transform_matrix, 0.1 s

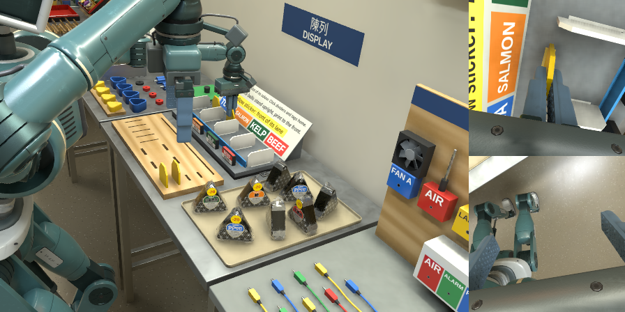R 324 -331 412, 0 0 -100, 0 -100 0, 110. L 611 396 68, 0 0 -100, -96 -26 0, 4. Base. Camera 229 -979 725, 24 83 -50, 97 -25 7
right matrix: 1.000 0.000 0.000 0.324 0.000 -1.000 0.001 -0.331 0.000 -0.001 -1.000 0.412; gripper: 0.110
left matrix: 0.264 -0.965 0.003 0.611 -0.965 -0.264 0.001 0.396 0.000 -0.003 -1.000 0.068; gripper: 0.004
base: 0.000 0.000 0.000

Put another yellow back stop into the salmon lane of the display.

right matrix: 1.000 0.000 0.000 0.324 0.000 -1.000 0.000 -0.331 0.000 0.000 -1.000 0.412
left matrix: 0.264 -0.965 0.003 0.610 -0.965 -0.264 0.001 0.396 0.000 -0.003 -1.000 0.067; gripper: 0.018
